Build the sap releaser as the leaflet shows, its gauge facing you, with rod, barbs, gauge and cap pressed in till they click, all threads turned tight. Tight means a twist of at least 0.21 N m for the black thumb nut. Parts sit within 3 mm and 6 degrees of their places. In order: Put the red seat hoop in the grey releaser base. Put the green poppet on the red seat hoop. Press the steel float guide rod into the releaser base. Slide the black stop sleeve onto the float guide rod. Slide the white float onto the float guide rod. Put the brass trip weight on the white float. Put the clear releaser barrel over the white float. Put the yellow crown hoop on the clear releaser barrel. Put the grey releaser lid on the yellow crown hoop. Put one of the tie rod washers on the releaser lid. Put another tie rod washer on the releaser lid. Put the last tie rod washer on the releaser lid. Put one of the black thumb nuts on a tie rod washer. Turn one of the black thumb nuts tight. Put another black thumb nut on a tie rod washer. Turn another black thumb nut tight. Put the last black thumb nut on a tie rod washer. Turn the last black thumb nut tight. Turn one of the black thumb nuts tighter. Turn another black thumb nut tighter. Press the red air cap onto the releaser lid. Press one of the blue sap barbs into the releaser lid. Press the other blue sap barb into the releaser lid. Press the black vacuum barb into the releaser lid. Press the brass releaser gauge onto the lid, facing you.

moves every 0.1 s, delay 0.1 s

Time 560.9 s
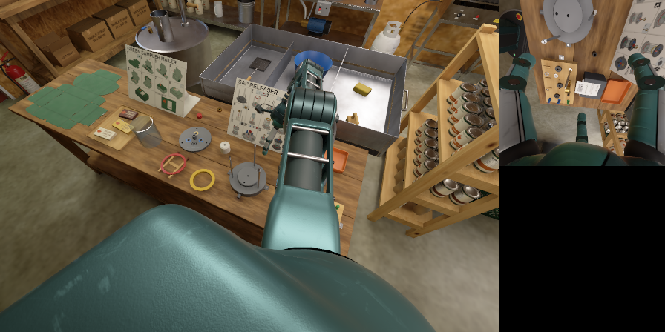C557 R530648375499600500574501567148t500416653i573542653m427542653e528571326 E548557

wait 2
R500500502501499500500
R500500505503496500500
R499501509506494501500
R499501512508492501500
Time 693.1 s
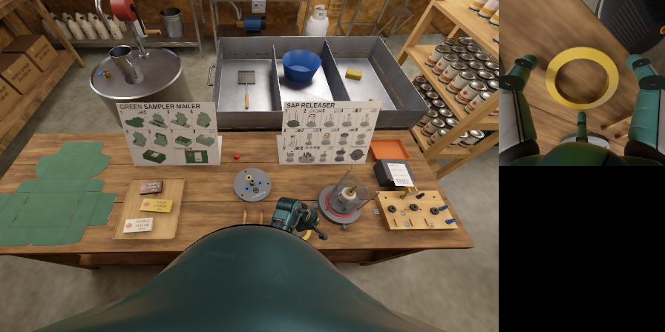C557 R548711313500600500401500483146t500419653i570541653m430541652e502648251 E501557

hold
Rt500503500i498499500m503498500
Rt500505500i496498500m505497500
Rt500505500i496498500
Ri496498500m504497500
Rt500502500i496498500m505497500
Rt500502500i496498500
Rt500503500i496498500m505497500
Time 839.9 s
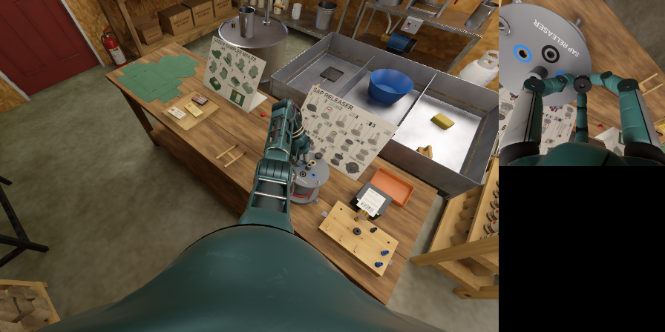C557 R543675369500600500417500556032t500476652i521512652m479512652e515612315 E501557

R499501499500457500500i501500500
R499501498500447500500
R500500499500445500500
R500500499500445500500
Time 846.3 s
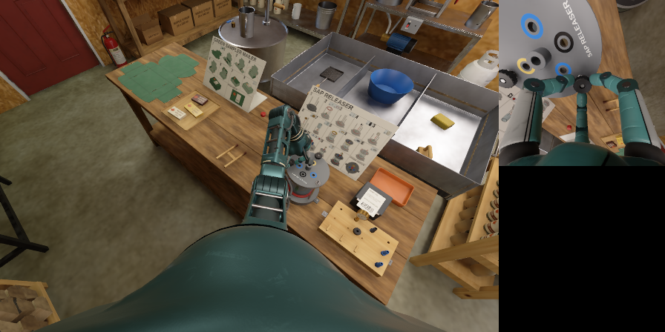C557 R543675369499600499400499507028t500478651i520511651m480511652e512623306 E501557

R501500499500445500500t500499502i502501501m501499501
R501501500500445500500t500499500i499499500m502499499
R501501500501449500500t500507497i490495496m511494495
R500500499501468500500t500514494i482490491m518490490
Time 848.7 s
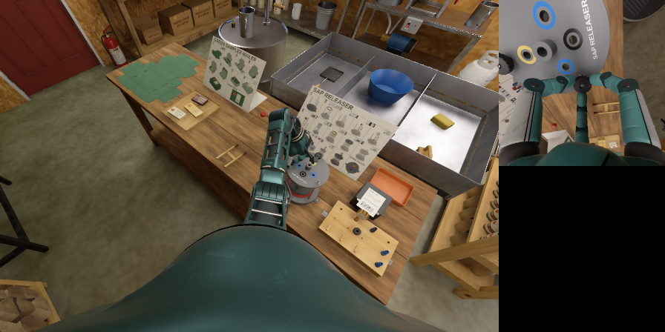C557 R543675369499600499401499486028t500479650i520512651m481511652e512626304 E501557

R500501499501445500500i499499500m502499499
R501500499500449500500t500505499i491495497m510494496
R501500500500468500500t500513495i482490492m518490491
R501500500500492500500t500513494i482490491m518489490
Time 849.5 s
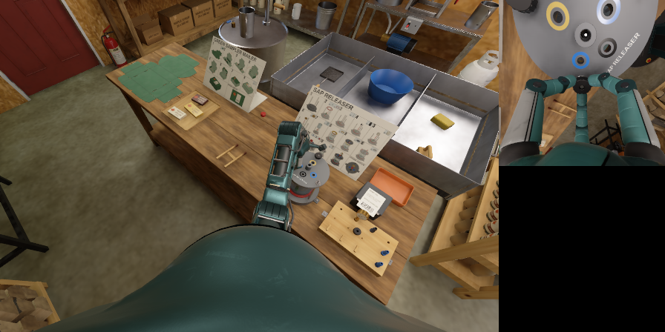C557 R543675369499600500424499435022t500481651i517510651m484509651e513632295 E501557

R500499501499555499500
R501499501499555499500t500508496i487493494m513492493
R501500501500555500500t500503499i496498498m504497498
R501499500500551500500t500499500i501500500m499500500
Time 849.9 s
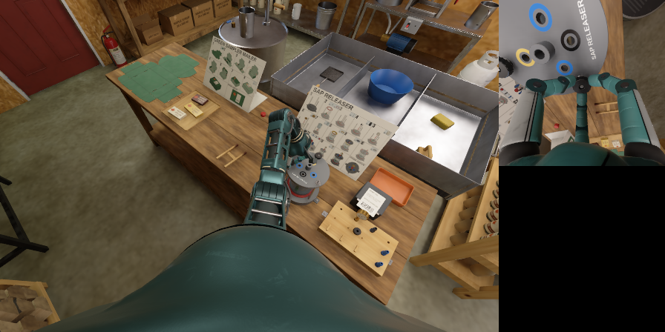C557 R543675369499600500401499511022t500481651i518510651m484509651e512622307 E501557

R501499500499532500500t500499500m499501500
R501500500499509500500t500499500i501500500m499501500
R500500500500480500500
R499500500500457501500
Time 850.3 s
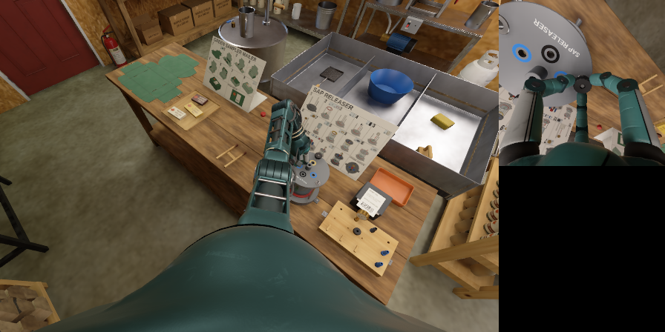C557 R543675369500600500416500555027t500479651i520512651m482510651e514613314 E501557

R499500498500447500500
R500500499500445500500
R500501499500445500500m499501500
R500501499500445500500t500500501i500500501m498501501
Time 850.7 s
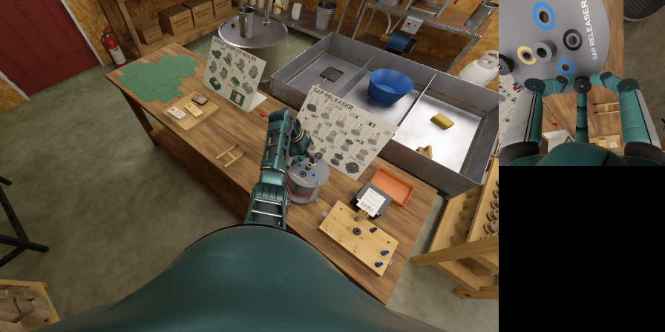C557 R543675369499600500401499487028t500478651i520512651m481511651e512626303 E501557

R500501499500445500500t500502501i502501501
R501500500500449500500t500498501i501501501
R501500500501468500500t500503499i494497498m506497498
R500500500501492501500t500509496i487492494m513492494
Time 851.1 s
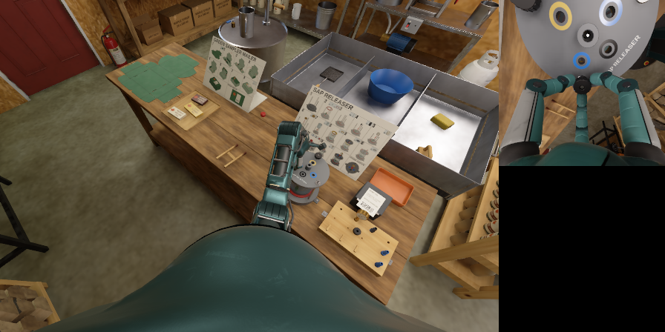C557 R543675369500600499441499420029t500479652i521512652m480512652e514633294 E501557

R500501499500520501500t500515493i481489490m520488489
R500500500500543500500t500511495i485491492m516491491
R500499500500554499500i485491492m517490491
R500499501500555499500t500512494i483490491m518489490
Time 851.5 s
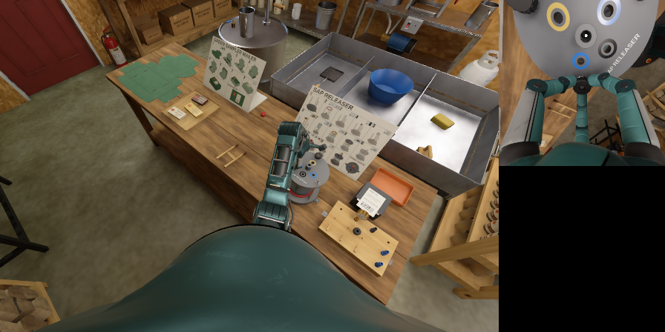C557 R543675369499600500425499434022t500481651i517510651m483510651e513632295 E501557

R500499501500555500500
R500499501500555500500t500509496i487492493m514492493
R500499501499555500500t500503499i495497498m505497498
R500499501499551499500t500499500i501500500m499500500
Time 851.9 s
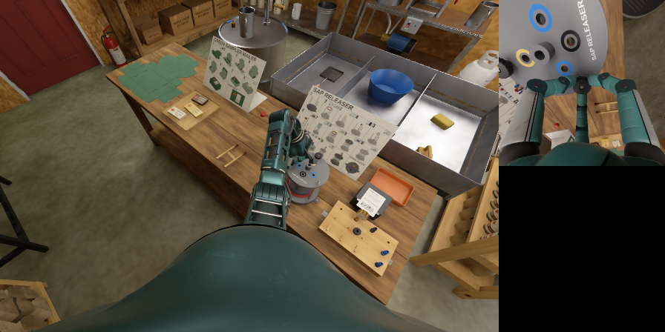C557 R543675369499600501401499511022t500481651i517510651m483510651e512623306 E501557

R501499501499533499500t500499500m499501500
R501499500500509500500t500498500i501501500m498501500
R500500500500480501500
R499501500500457501500
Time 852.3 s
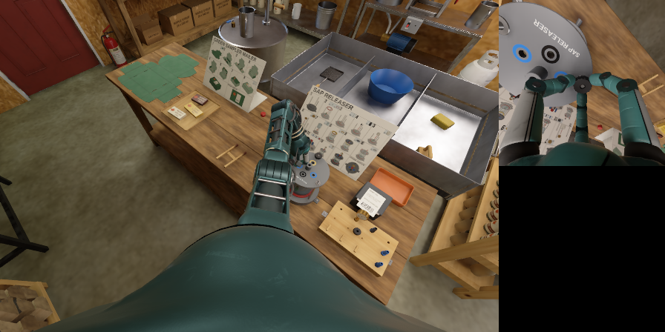C557 R543675369500600500417500555027t500479651i520511652m481511651e514613314 E501557

R499501499499447500500
R500500499500445500500i499500499
R500500499500445500500
R501501499500445500500t500500501i500500501m501500501
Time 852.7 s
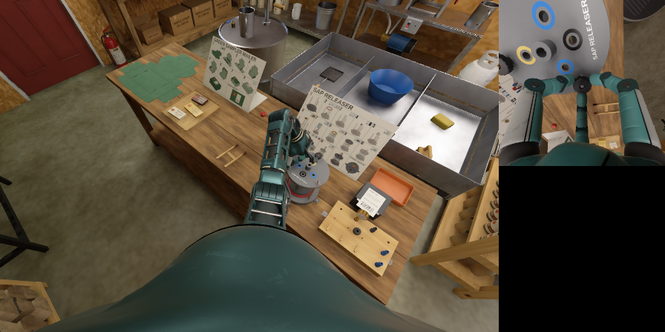C557 R543675369499600500401499487029t500478651i520511651m480511652e512626303 E501557

R501501499500445500500t500502501i502501501m503498501
R501500500501449500500t500499501i501501501m500500501
R500500500501468500500t500506498i492495497m508495496
R500500499500492501500t500512494i484491492m516491491
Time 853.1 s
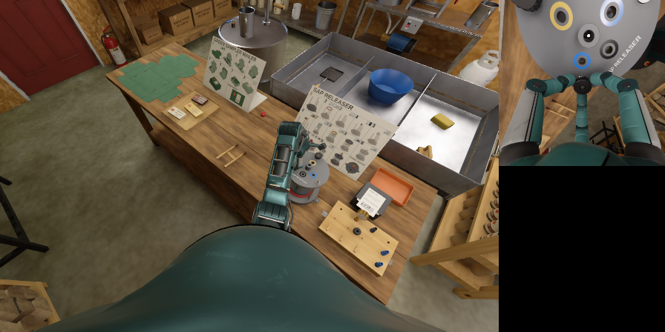C557 R543675369500600500441500420028t500479652i521512652m481511653e514633294 E501557

R500501499500521501500t500515493i480489489m520488488
R500500499500543500500t500508496i488493494m513492493
R500499499500553500500i487493494m514492493
R500499500499555500500t500510496i485492493m516491492
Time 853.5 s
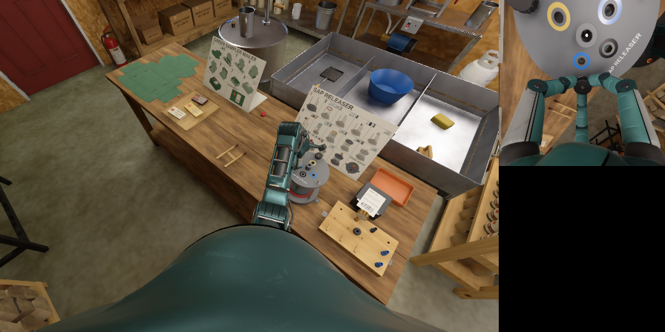C557 R543675369499600500425500434023t500482651i518510651m483510652e513632295 E501557

R500499500499556500500t500511495i484491491m518490490
R500499500500555499500t500509496i487492494m514492493
R500499500500555499500t500503499i495497498m505497498
R499499500500551499500t500499500i501500500m499500500
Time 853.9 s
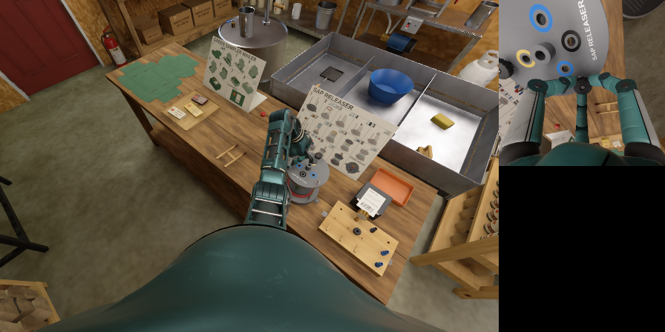C557 R543676369499600500401499511023t500482651i518510651m483510652e512623306 E501557

R500499500500532500500t500498500m499501500
R500499501500512500500t500498500i501501500m498501500
hold
hold
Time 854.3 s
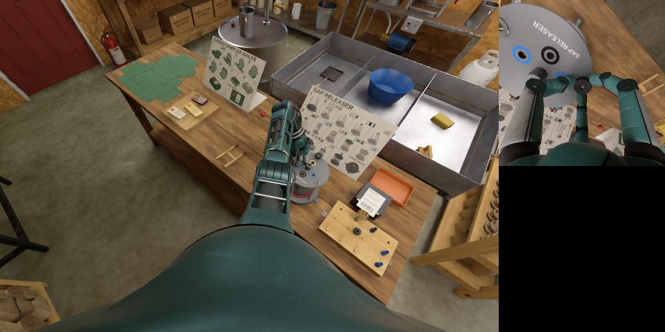C557 R543675369500600500418500557027t500480651i520511652m481511652e514613314 E501557

R500500500
hold
R500500500500496500500
R500500500500477501500
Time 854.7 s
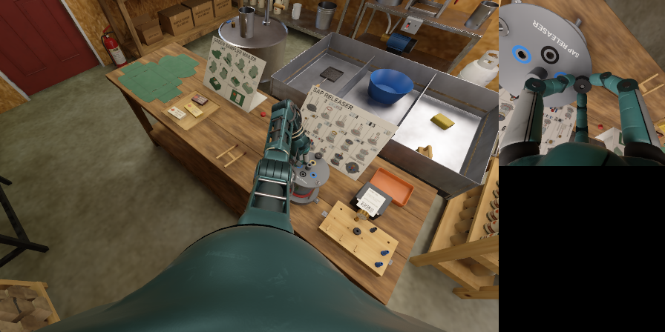C557 R543675369500600500418500557028t500479651i520512652m480512652e514613315 E501557

R499500500500457501500
R499501499500447500500
R500500499500445499500i499499499
R500500499500445500500
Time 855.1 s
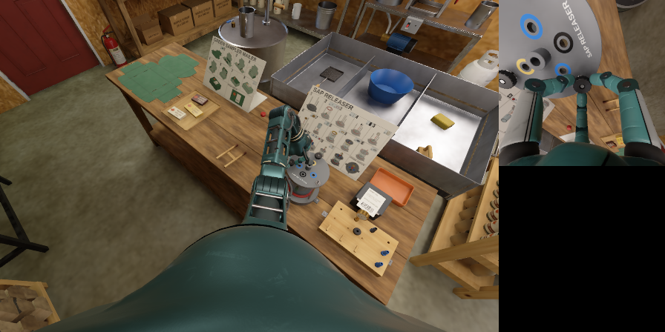C557 R543675369499600500400499507029t500478651i520512652m480512652e512623306 E501557

R501501500500445500500t500498501i500500501m502499500
R501501500500446500500i499499501m503498500
R501500499501450500500t500502499i498499499m504498498
R501500499501468500500t500510496i489494495m511493494
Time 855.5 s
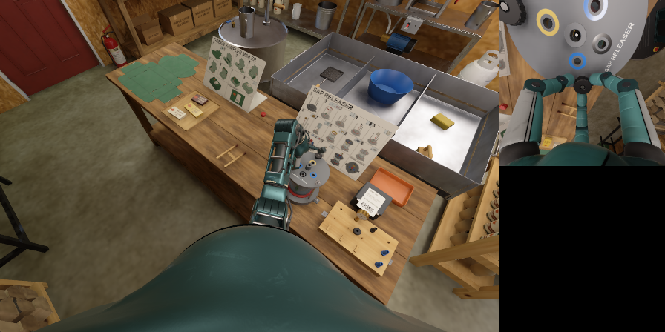C557 R543675369500600499427499432028t500477652i520511652m481511652e513632295 E501557

R501500499500491500500t500516494i483490491m518490490
R500500499500521501500t500513495i483490491m519489490
R500500499500544500500
R500500499499553500500t500512494
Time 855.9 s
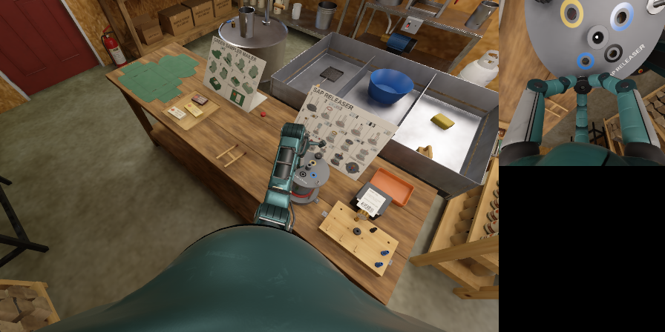C557 R543675369499600500438500422022t500482651i517510651m483510651e514633293 E501557

R500499499499555500500
R500499500500555499500
R499499500500555499500t500509496i487493494m514492493
R499499500500555500500t500503499i495497498m505497498
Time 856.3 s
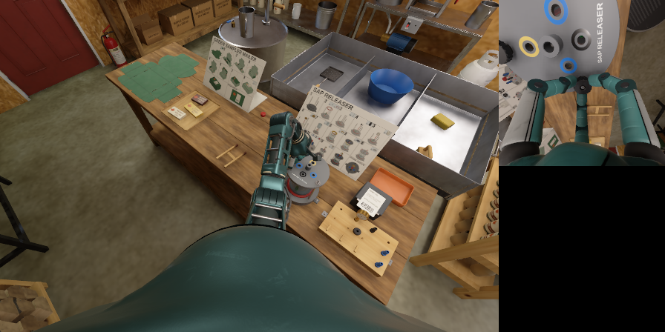C557 R543675369499600500400499490022t500482651i518510651m483510651e512626303 E501557

R500499500500551500500t500499500i501500500m499500500
R500499500499532500500t500499500m499501500
R500499501499508500500t500498500i501501500m499501500
R499500501500479500500m499501500
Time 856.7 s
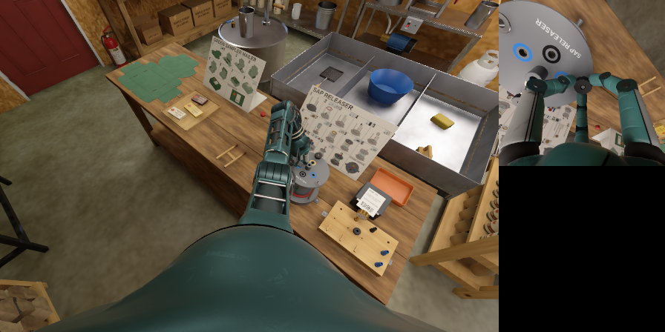C557 R543675369500600500417500555026t500480651i519511651m482511652e514613314 E501557

R499500500501456501500
R499500499500447501500i500500499
R500500499500445500500
R500500500500445500500t500500499
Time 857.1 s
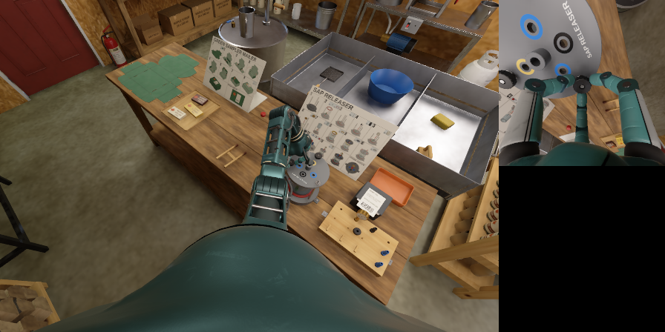C557 R543675369499600499400499507028t500478651i520512651m481511652e512623306 E501557

R501501500501445500500t500498501i501500502m501499501
R501501500501446500500i499500502m503498501
R501500499501449500500t500497501i498499501
R500500499501468500500i496498500
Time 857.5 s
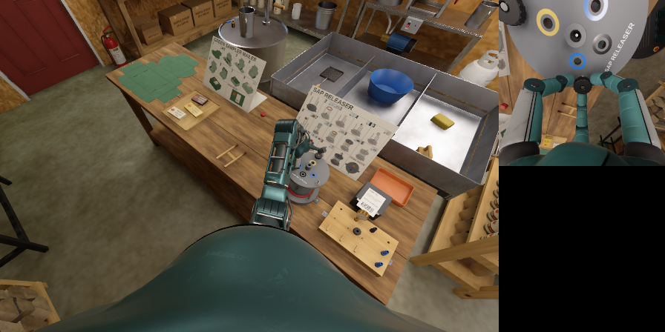C557 R543675369499600499427499432029t500477652i521512652m481511653e513632295 E501557

R501500499500492500500t500504499i496497498m506497497
R500501499499521500500t500510496i489494494m513492492
R500501500500543500500t500515494i483490490m520488488
R500500500500553500500t500513494i483490490m521488488
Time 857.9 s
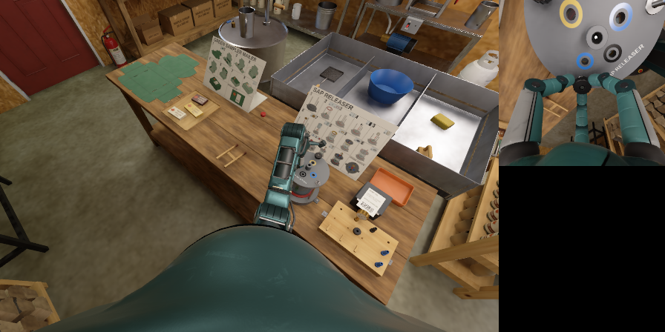C557 R543675369500600499438499421024t500479651i517510651m483510653e514633294 E501557

R500499500500555500500
R500499500500555499500
R500499500500555499500t500509496i487493493m515491492
R500499501500555500500t500503499i495497498m505497498
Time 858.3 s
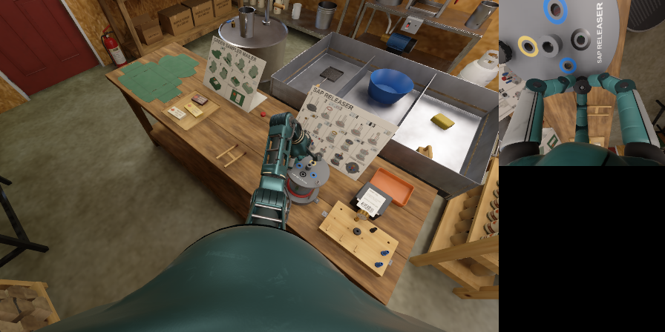C557 R543676369499600500401499490022t500481651i517510651m484509652e512626303 E501557

R500499501500551500500t500499500i501500500m499500500
R500498500499532499500t500499500m499501500
R500499501499508500500t500498500i501501500m499501500
R500500501500479501500
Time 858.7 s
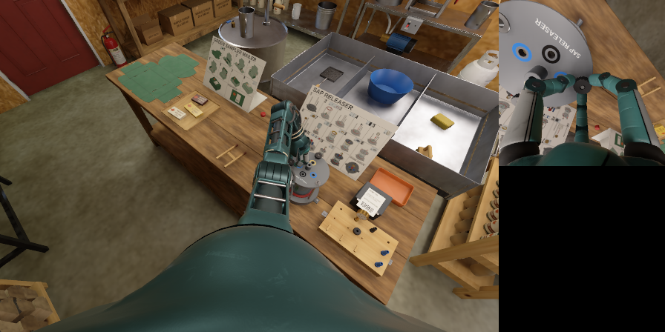C557 R543675369500600500417500555026t500479651i519511652m482511653e514613314 E501557

R500501500501457501500m499501500
R499501499500447500500i500500499
R500500499500445500500t500501500
R500500500500445500500
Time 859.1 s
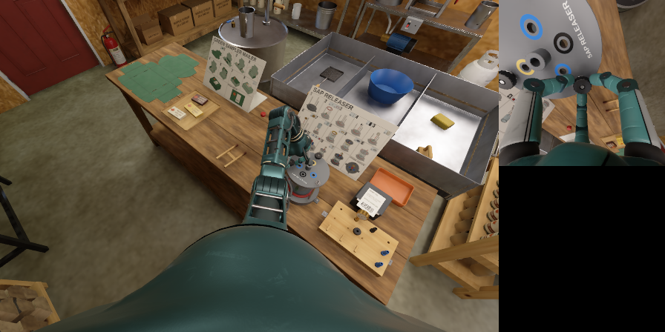C557 R543676369499600500400499507028t500478651i520511651m481511653e512623306 E501557

R501501500500445500500t500497501i500500501m503499500
R501501499500445500500i499499502
R501500499501450500500t500497501
R500500499501468500500t500505499i495497498m507496497
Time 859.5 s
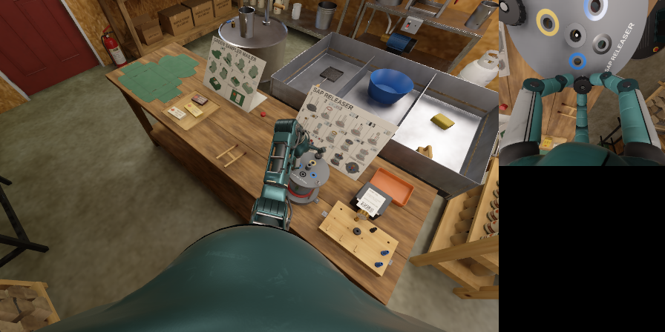C557 R543676369500600499427499432029t500476652i520512652m482511653e513632295 E501557

R500500499500492501500t500512496i488493493m515492492
R500501499500520501500t500516493i483490489m521488487
R501500500500543500500t500512494
R500499500500553500500
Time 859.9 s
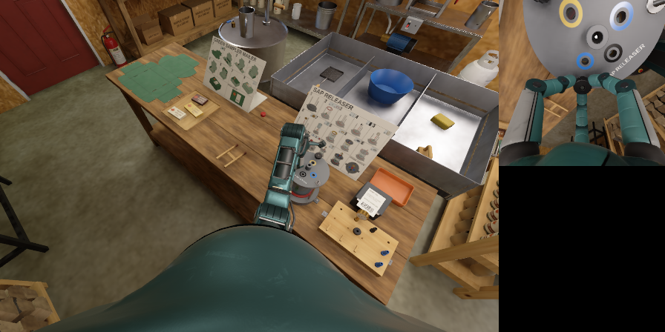C557 R543676369499600500438500421022t500481651i517510651m484510652e514633293 E501557

R500499500500555500500t500510495i484491491m519489489
R500499500500556499500
R500499500500555499500t500508497i488493494m514492492
R500499500500555500500t500503499i496498498m505497498
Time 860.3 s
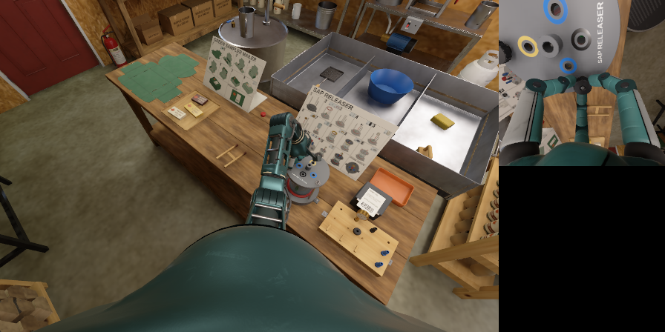C557 R543676369499600500400499490022t500481650i517510651m484509652e512626303 E501557

R500498500500551500500t500499500i501500500m499500500
R500498500499532500500t500499500
R500499501499508500500t500498500i501501500m499501500
R500500501500479500500
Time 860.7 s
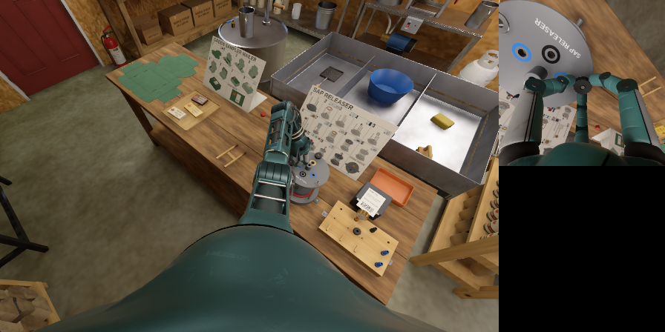C557 R543676369500600500417500555026t500479651i519511651m482510652e514613314 E501557

R499500500500456500500
R499500499500446500500t500501499
R500500499500445500500
R501500499500446500500t500501500
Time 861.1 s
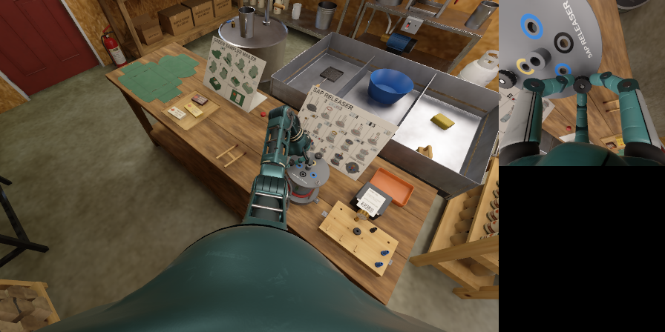C557 R543675369499600499400500506028t500478651i520512651m482511652e512623306 E501557

R501500500500445501500t500495502i500500501m502499500
R500501499500445501500i498499501m500500501
R500501499501449500500m501500500
R500500499501468500500t500503499i497498498m505497497
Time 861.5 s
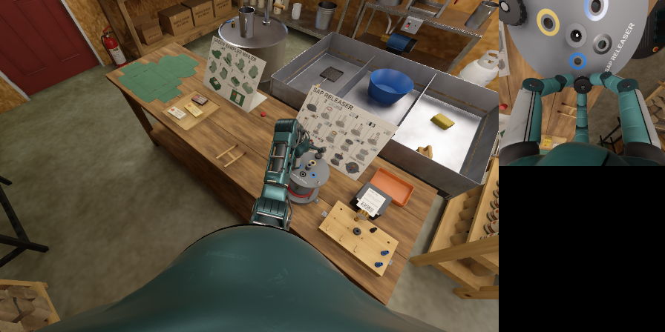C557 R543675369499600499427499432030t500475652i520512652m481511653e513632295 E501557

Rt500511496i490494494m513492493
Rt500516494i483490491m520489489
R501500500500500500500t500513495i483490491m520489489
Rt500508497i486492493m516491491
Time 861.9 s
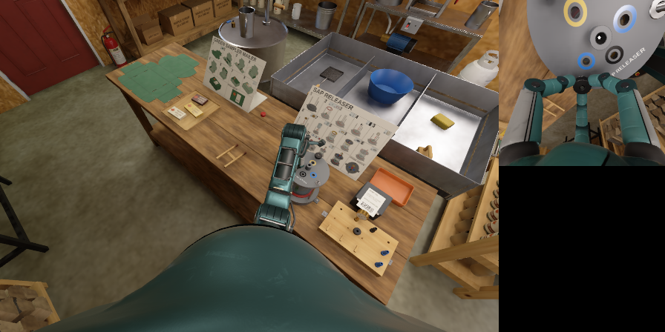C557 R543676369500600500449500414023t500480650i517510651m484509652e514633293 E501557

Rm516491491
R501499500500504500500t500511495i483490491m519489489
R501500500500523500500
R501500500500543500500i483491491
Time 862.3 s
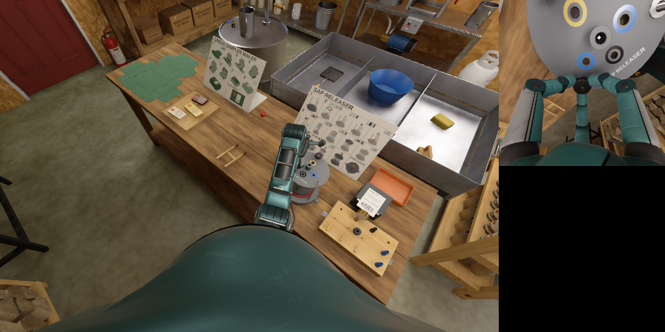C557 R543676369500600500448500415022t500480651i517510651m484509651e515633293 E501557

R500499500500553500500
R500499500500555500500
R500499500500555499500
R500499500500555499500t500508496i487493493m515492492
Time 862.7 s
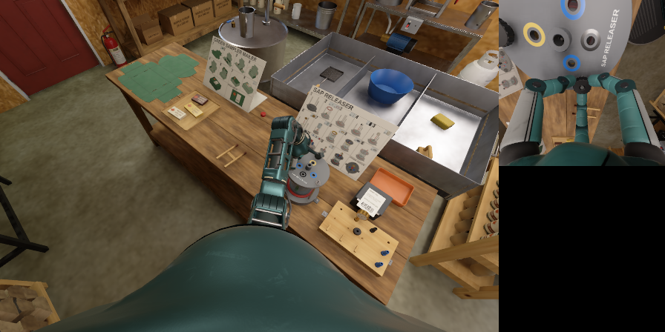C557 R543676369499600500405499470022t500480650i517510651m484509651e512628300 E501557

R500499501500554500500t500503499i495498498m505497498
R500499501500551500500t500499500i501500500m499500500
R501499500499532500500t500499500
R500499500499508500500t500498500i501501500m499501500
